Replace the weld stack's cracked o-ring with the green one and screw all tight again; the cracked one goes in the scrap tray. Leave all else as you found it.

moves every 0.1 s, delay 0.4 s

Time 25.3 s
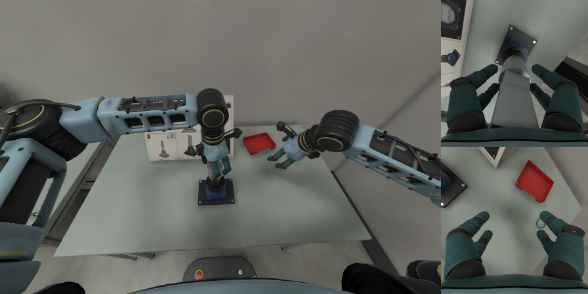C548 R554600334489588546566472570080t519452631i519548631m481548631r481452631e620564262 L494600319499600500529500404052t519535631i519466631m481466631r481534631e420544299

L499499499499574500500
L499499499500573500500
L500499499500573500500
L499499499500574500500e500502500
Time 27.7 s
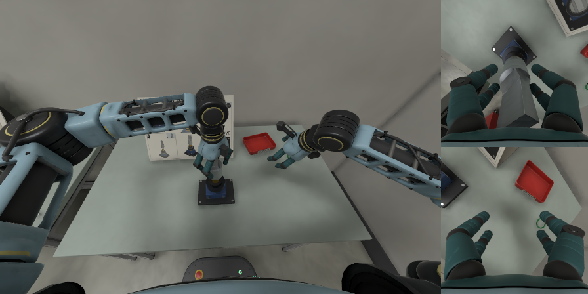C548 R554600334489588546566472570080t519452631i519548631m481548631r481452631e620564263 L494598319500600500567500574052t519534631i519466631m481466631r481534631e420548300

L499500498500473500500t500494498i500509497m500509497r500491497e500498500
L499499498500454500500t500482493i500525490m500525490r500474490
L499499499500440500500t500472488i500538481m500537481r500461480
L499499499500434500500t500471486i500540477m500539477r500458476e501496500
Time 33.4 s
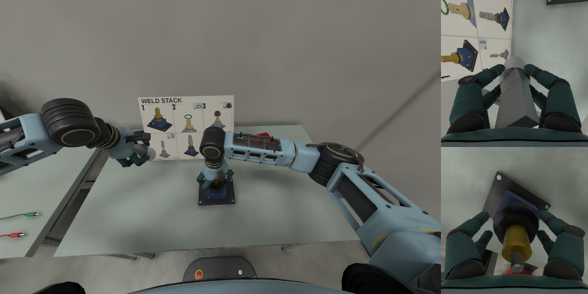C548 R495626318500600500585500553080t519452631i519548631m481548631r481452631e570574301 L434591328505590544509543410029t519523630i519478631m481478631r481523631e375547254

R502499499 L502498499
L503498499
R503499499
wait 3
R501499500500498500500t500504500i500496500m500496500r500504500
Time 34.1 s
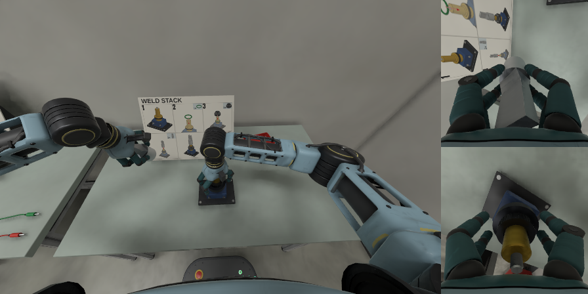C548 R495626318500600500585500553080t519452631i519548631m481548631r481452631e570574301 L435591329505590544509543410029t519523630i519478631m481478631r481523631e375546254

R502499501500496500500t500512500i500488500m500488500r500513500
R502499501500494500500t500512500i500488500m500488500 Lt499474489i501540476m501539478r501459477
R502500500500494500500t500512500i500488500m500488500r500512500
R501500499500493500500t500505500i500494500m500494500r500507500
R502500499500489500500t500516497i500477496m500477496r500525496
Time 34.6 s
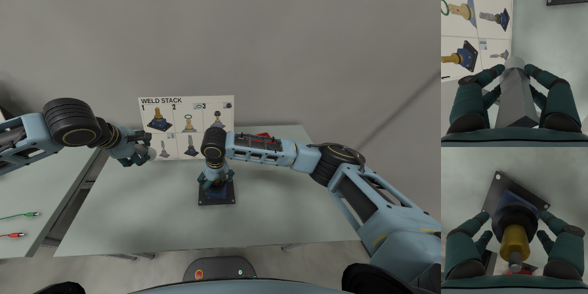C548 R496626319500600500584500554076t519455631i519546631m481546631r481454631e570574301 L435591329505590544509543410029t519523630i519478631m481478631r481523631e375546254

R502500499500472500500t500527493i500461488m500461488r500540488e499492503
R502500499500452500500t500530491i500457484m500456484r500544484
R502499500500437500500 Li501540477m501539478r501459477
R502499500500430500500t499528492 Li501540477m501539478r501459477
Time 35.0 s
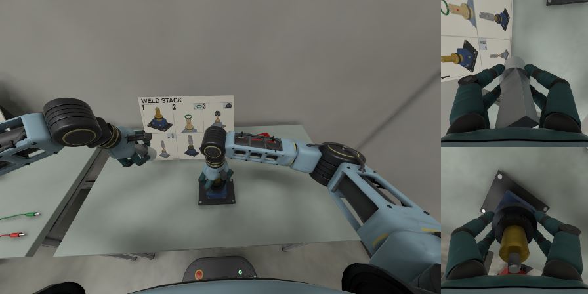C548 R496626319500600500580500560060t519462631i519538631m481538631r481462631e571574302 L435591329505590544509543410029t519523630i519478631m481478631r481523631e375546255

R502499500500429500500 Li501540476m501539478r501459476
R502499500500428500500e501489503 Li501540476m501539478r501459476
R502499500500428500500 Li501540476m501539478r501459476
R502499500499428500500 Li501540476m501539478r501459476
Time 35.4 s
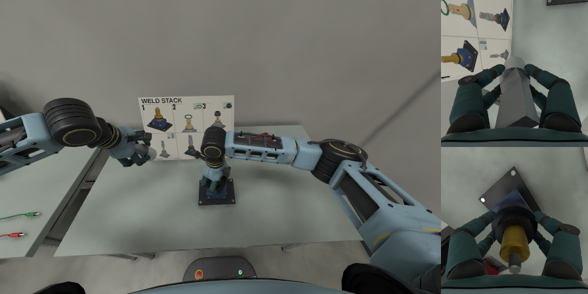C548 R496626319500600500539500592057t520464630i519537631m481537631r481464631e571571303 L435591329505590544509543410029t519523630i519478631m481478631r481523631e375547255

R502499500499428500500 Li501540476m501539478r501459476
R502499500499428500500e499489503 Li501540476m501539478r501459476
R502499500500428500500 Li501540476m501539478r501459476
R502499499500429500500 Li501540476m501539478r501459476
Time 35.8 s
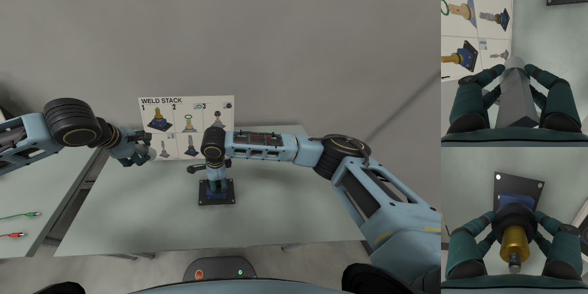C548 R496626319500600501459500591057t519464630i519537631m481537631r481464631e571568304 L435592329505590544509543410029t519523630i519478631m481478631r481523631e375547255

R502499499500429500500 Li501540476m501539478r501459476
R502499499500428500500 Li501540476m501539478r501459476
R502499499500428499500e498491502 Li501540476m501539478r501459476
R502499499500429499500 Li501540476m501539478r501459476
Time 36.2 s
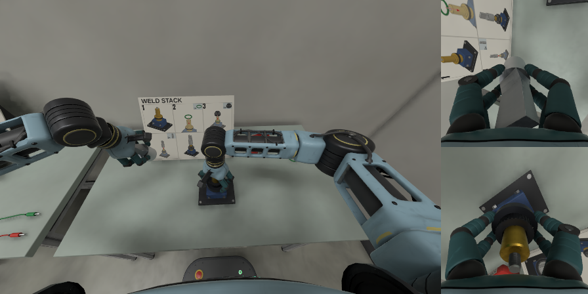C548 R496626319500600500405500531057t519464630i519537631m481537631r481464631e571564304 L435591329505590544509543410029t519523630i519478631m481478631r481523631e375546255

R502499499500429499500 Li501540476m501539478r501459476
R502499499500429500500 Li501540476m501539478r501459476
R502499499500428500500 Li501540476m501539478r501459476
R502499499500429500500e497491502 Li501540476m501539478r501459476
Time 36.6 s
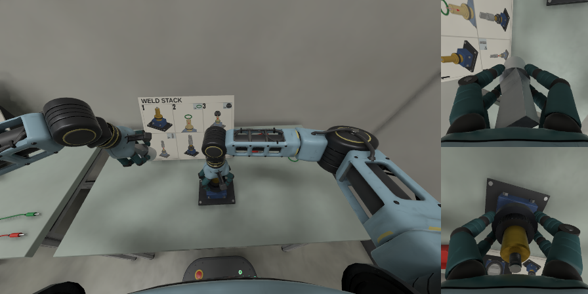C548 R496626319500600500413500451057t519464630i519537631m481537631r481464631e571562305 L435591329505590544509543410029t519523630i519478631m481478631r481523631e375546254

R502499499501429500500 Li501540476m501539478r501459476
R502499499501429500500 Li501540476m502539478r501459476
R502499499501428500500 Li501540476m502539478r502459476
R502499499501432500500 Li502540476m502539478r502459476
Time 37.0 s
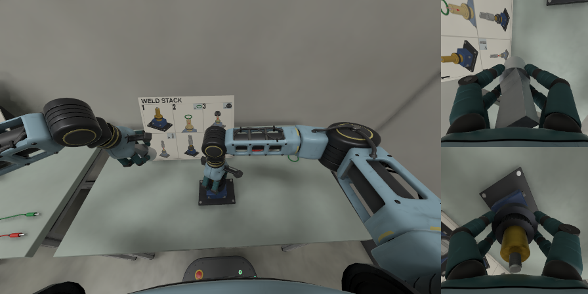C548 R496626319499600500476499403057t519464630i519537631m481537631r481464631e571561305 L435592329505590544509543410029t519523630i519478631m481478631r481523631e375546254

R502499499501451500500 Li502540476m502539478r502459476
Li502540476m502539478r502459476
Li502540476m502539478r502459476
Li502540476m502539478r502459476
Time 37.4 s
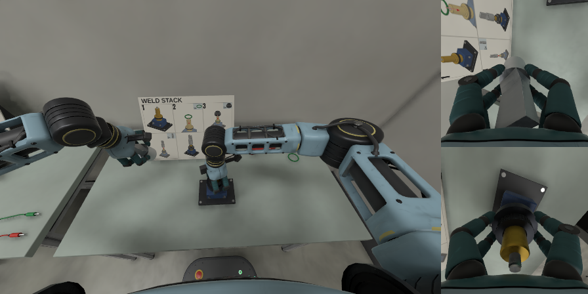C548 R496626319500600500555500416057t519464630i519537631m481537631r481464631e571558305 L435591329505590544509543410029t519523630i519478631m481478631r481523631e375546254

Li502540476m502539478r502459476
Li502540476m502539478r502459476
Rt500515498i500477496m500477496r500523496 Li502540476m502539478r502459476
R502499499500502500500t500501500i500501500m500500501r500501500 Li502540476m502539478r502459476
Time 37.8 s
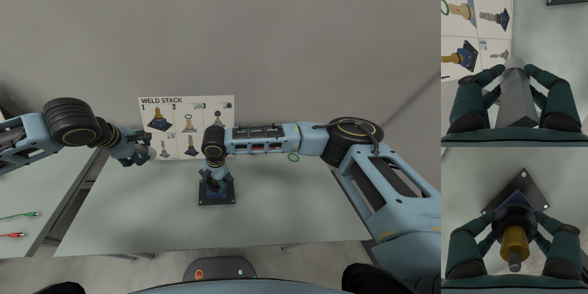C548 R496626319500600500579500438057t519464630i519537631m481537631r481464631e571558305 L435591329505590544509543410029t519523630i519478631m481478631r481523631e375546254

R502499499500505500500t500498500i500502500m500502500r500498500 Li502540476m502539478r502459476
R502500499500508500500t500496500i500504500m500504500r500496500 Li502540476m502539478r502459476
R502500499501521500500t500492500i500508500m500508500r500492500 Li502540476m502539478r502459476
R502500499501542500500t499491500i500508500m500509500r500492500e499500500 Li502540476m502539478r502459476
R501499499501561500500t499495501i500505500m500505500 Li502540476m502539478r502459476
R501499499500571500500r500498500 Li502540476m502539478r502459476
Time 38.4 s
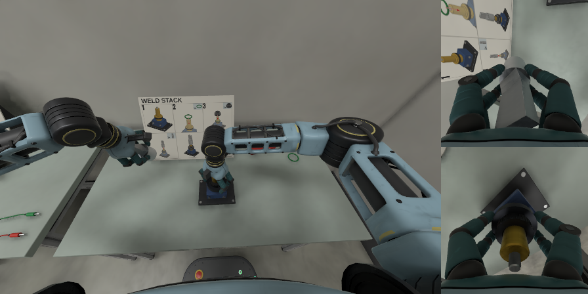C548 R496626319500600499576500436063t519460630i519539631m481540631r481460631e570558305 L435591329505590544509543410029t519523630i519478631m481478631r481523631e375546254

R500499499500575500500t500501500 Li502540476m502539478r502459476
R501500499500575500500r500501500e501506499 Li502540476m502539478r502459476
R501500499500576500500 Li502540476m502539478r502459476
R501500499500576500500 Li502540476m502539478r502459476
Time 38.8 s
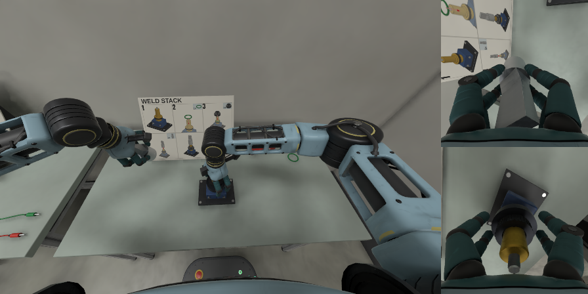C548 R496626319500600500529500404077t518453631i519546631m481547631r481453631e570559305 L435592329504590544509543410029t519523630i519478631m481478631r481523631e375547254

R501499499500576500500e501505499 Li502540476m502539478r502459476
R501499499500576500500 Li502540476m502539478r502459476
R501499499500575500500 Li502540476m502539478r502459476
R501500499500575500500 Li502540476m502539478r502459476
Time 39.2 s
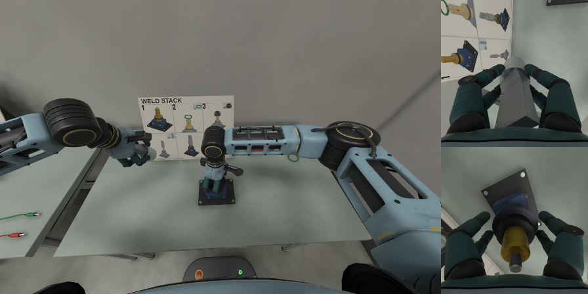C548 R496626319500600500445500416076t519454631i519546631m481547631r481454631e571561305 L435592329505590544509543410029t519523630i519478631m481478631r481523631e375547254

R501500499500575500500e499506499 Li502540476m502539478r502459476
R501499499501576500500 Li502540476m502539478r502459476
R501499499501576500500 Li502540476m502539478r502459476
R501499498501576501500 Li502540476m502539478r502459476
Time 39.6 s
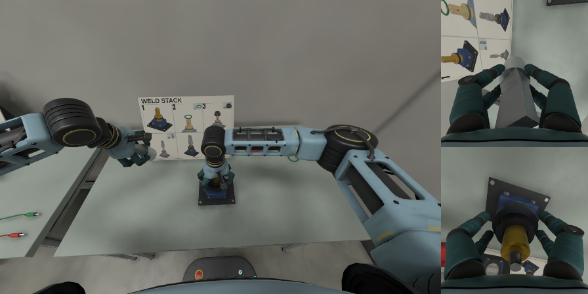C548 R496626319500600500401500488076t519454631i519546631m481547631r481454631e571564304 L435592329505590544509543410029t519523630i519478631m481478631r481523631e375547254

R501500499500576501500 Li502540476m502539478r502459476
R502500499500576501500e500508498 Li502540476m502539478r502459476
R501500499500575500500 Li502540476m502539478r502459476
R501499499500575500500 Li502540476m502539478r502459476
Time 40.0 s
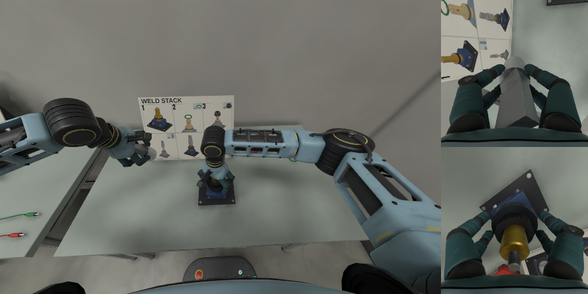C548 R496626319500600500427500568076t519454631i519546631m481547631r481454631e571566304 L435591329505590544509543410029t519523630i519478631m481478631r481523631e375547254

R501499499500575500500 Li502540476m502539478r502459476
R501499499501576500500 Li502540476m502539478r502459476
R502500499501563500500 Li502540476m502539478r502459476
R501500498501540500500 Li502540476m502539478r502459476
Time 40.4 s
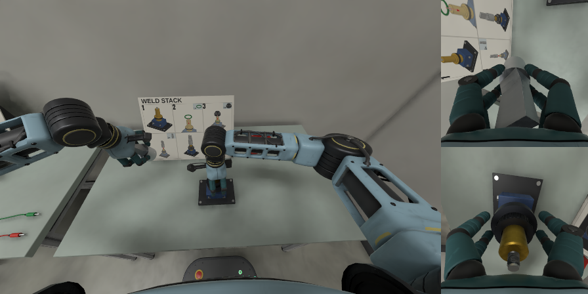C548 R496626319500600500505500600076t519454631i519546631m481547631r481454631e571569303 L435591329505590544509543410029t519523630i519478631m481478631r481523631e375546254

Li502540476m502539478r502459476
Lt498474490i502540476m502539478r502459476
R501499499 Li502540476m502539478r502459476
Li502540476m502539478r502459476
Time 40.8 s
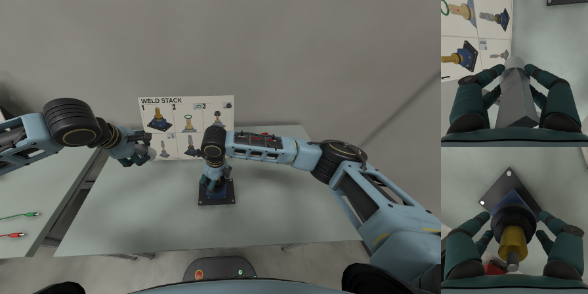C548 R496626319500600500571500570076t519454631i519546631m481547631r481454631e571573302 L435591329505590544509543410029t519523630i519478631m481478631r481523631e375546254

Rt500507500i500494500m500495500r500506500 Li502540476m502539478r502459476
R501499499500498500500t500513500i500488500m500489500r500512500 Li502540476m502539478r502459476
R501500499500496500500t500513500i500488500m500489500r500512500e499495502 Li502540476m502539478r502459476
R501500499500493500500t500499500i500489500m500489500r500511500e500495502 Li502540476m502539478r502459476
R502500500500489500500t500505499i500492499m500493499r500508499 Li502540476m502539478r502459476
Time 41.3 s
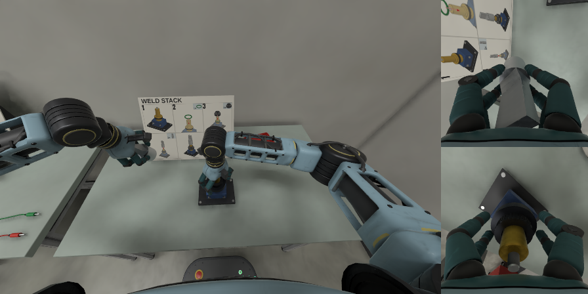C548 R496626319500600500574500567076t519454631i519546631m481546631r481454631e570573302 L435591329505590544509543410029t519523630i519478631m481478631r481523631e375546254

R502499500500472500500t500517497i500475495m500476495r500525495 Li502540476m502539478r502459476
R502499499500453500500t500530493i500460487m500461488r500541487 Li502540476m502539478r502459476
R502499499500438500500t500532492i500457484m500457485r500546484 Li502540476m502539478r502459476
R502499499500432500500i500457484 Li502540476m502539478r502459476
